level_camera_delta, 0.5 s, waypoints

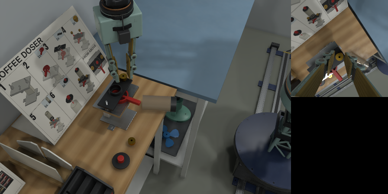R -76 652 652, 0 100 0, 94 0 35, 34. Camera 1629, 0 77 64, 100 0 0

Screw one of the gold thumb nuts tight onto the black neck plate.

R500500500500500500483
